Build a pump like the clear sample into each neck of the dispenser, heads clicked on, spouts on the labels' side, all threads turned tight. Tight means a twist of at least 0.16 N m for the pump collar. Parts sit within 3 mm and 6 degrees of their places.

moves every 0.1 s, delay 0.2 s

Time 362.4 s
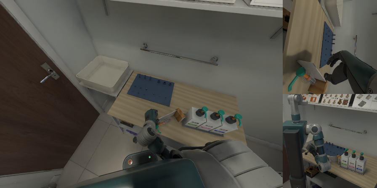C555 R522654312565570529459500591028t515525625i524568625m506568625r490540566l479539560e562630224 E488555

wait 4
R499500501
hold
hold
hold
R503510500500499500500
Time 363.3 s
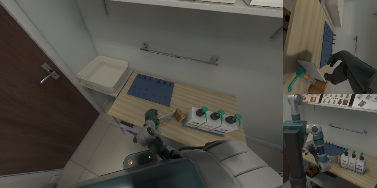C555 R521654313565570529459500591028t515525625i524568625m506568625r490540566l479539560e562631224 E488555

R507520500
R509525501500498499500
R507524501
R504520500501499499500
R501516500
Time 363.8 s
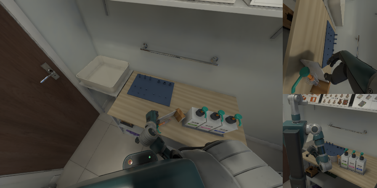C555 R524661313565570530457500590028t515525625i524568625m506568625r490540566l479539560e566629223 E488555

R500514500
R500514500
R499514499
R499513499
R499508500
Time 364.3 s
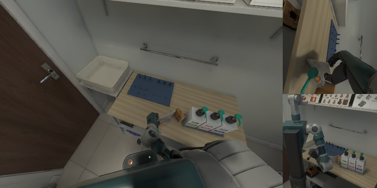C555 R525670313565569531457500590028t515525625i524568625m506568625r490540566l479539560e567629223 E488555

hold
hold
hold
Rt500506500i500496500m500496500
hold
Rt500506500i500496500m500496500
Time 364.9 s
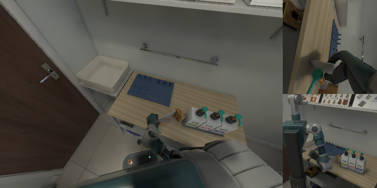C555 R525673313565570531457500590023t515528625i524566625m506566625r490540566l479539560e566629223 E488555

Rt500505500i500495500m500496500
Rt500505500m500496500
Rt500505500i500495500m500496500
Rt500505500i500495500m500496500
Rt500505500i500495500m500496500
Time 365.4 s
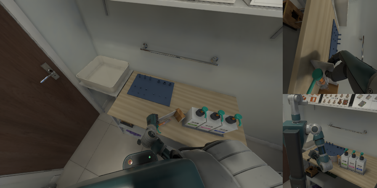C555 R525673313565570531457500590010t515536625i524560625m506560625r490540566l479539560e566629223 E488555

Rt500505500i500495500m500496500
Rt500505499i500495500m500495500
Rt500501499i500499499m500495500
Rt500507498i499496499m500498499
Rt502520492i498491496m499494496r500500497l500501498
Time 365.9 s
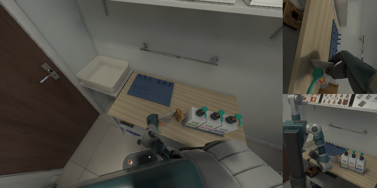C555 R525673313565570531457500590001t515539625i524555625m507555626r490540566l479539560e566629223 E488555

Rt503531486i497486494m499490493l501500497
Rt504532484i496484493m499487493r500500497l501501497
R498497499499500501500r500500497l501501497
R495492499498500503500r500500497
R492486500497500507500r500500497l500500498e503500503
R490481500496500510500m497487493r500500497l500500498e503500504
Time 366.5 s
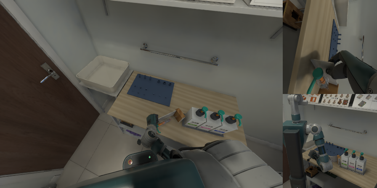C555 R525671313564571530457500590000t516542624i523555626m508555625r490540561l479540555e566629223 E488555

R491477501494500511500e502500504
R492475501493501513500r500501497l500501498e502500505
R495474503494501514500
R499475504494500514500
R502476504494500513500t504530485r499501499l500501499
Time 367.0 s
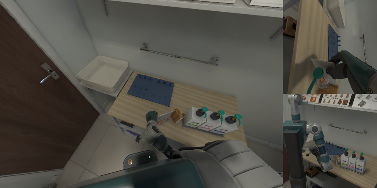C555 R520661313547586522458500591000t515542624i523555626m505555625r490541557l479541552e568629225 E488555

R502478505494500512500
R503482504494500511500
R503486504495500509500r500502499
R502490503497500506500
R500495501499500503500
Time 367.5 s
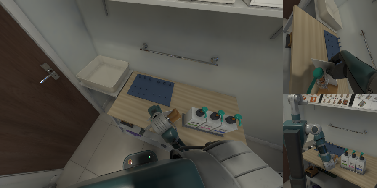C555 R521651315529595513457500590000t515542624i523555626m505554625r490542556l478542551e572628230 E488555

hold
hold
hold
R501496501499501503500
R503491504497501506500
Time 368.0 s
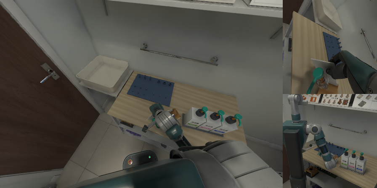C555 R521650316525596512457500590000t515542624i523555626m505554625r490543556l478542551e572628230 E488555

R505486506495501510500
R507484508494502513500
R509484510494503515500
R510484512494504515500
R511485512493505516500
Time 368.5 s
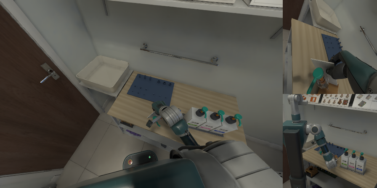C555 R523644318509600504459500591000t515542624i523555626m505554625r490543556l478542551e576627235 E488555

R513486512493506516500
R515487511494507516500
R515489509495508516500
R516491507495508517500
R517493506496507517500
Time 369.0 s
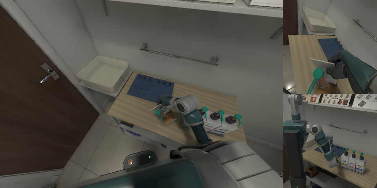C555 R529637324480598493469500595000t514541624i523554626m505555625r490543556l478542551e577627237 E488555

R518494504496507516500
R518497502496506516500
R517500501497505516500
R516503500498505515500
R513504500498504513500
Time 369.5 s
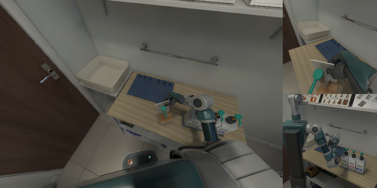C555 R537634327450586490480500598000t514541624i523554625m505555625r490543556l478542551e576627233 E488555

R510505500498502511500
R508505499498501509500
R506504499499501507500
R503502499499500504500
R501501499499500502500
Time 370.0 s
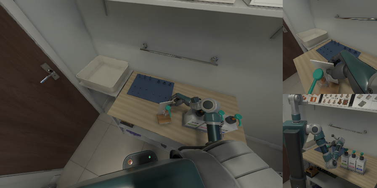C555 R543636327433573490485500599000t514541624i523554625m505555625r490543556l478542551e573627230 E488555

R500500499
R500500499500500501500
hold
hold
hold
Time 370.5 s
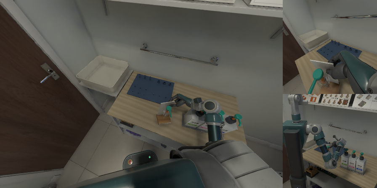C555 R544637327430571490485500599000t514541624i523554625m505555625r490543556l478542551e573628230 E488555

R500501500499500500500t504530486i497484493
R501502500498500501500
R502503501498500501500
R502503501498500501500
R502503500498500502500
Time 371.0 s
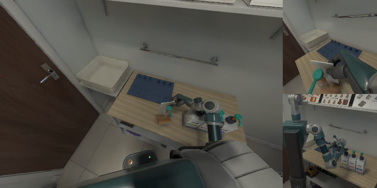C555 R544638327429570488485501599000t513541624i522554625m505555625r490543556l478542551e574628231 E488555

R501503500498500502500
R501502500
R500502500
R499502499
R499502499
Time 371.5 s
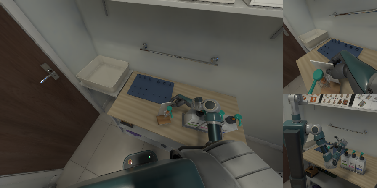C555 R545639328428568487485504599000t513541625i522554625m505555625r490543556l478542551e574627232 E488555

R499503499
R499499499
hold
hold
hold
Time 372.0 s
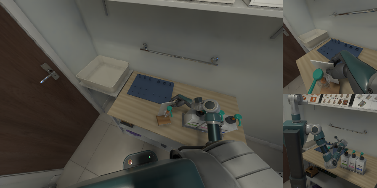C555 R545640328428568487485504599000t514541625i522554625m505554625r490543556l478542551e574628232 E488555

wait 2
R499500499t502519492i499490496m500492496
R499501499t500503499i500498499m500498499
Rt500499500i500501500m500501500
Rt500499500i500501500m500501500
Rt500499500i499502500m500502500
Rt500498500i499502500m500502500
Rt500491499i500507500m500508500r500498502l500499502
Rt501488500i501510500m501512501r500499504
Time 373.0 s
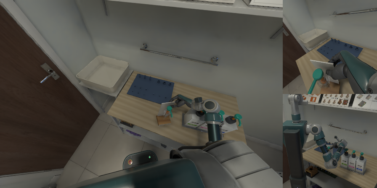C555 R545640328428568486485504599004t513538625i521557626m504557625r490543556l478542551e574628232 E488555

Ri502508500m501509501r500497504l501498505
Rt501495500m501503500r500499505l500499504
Rm501499500r500500504l500500503
Rr500500504l500500502
Ri501500500r500499503
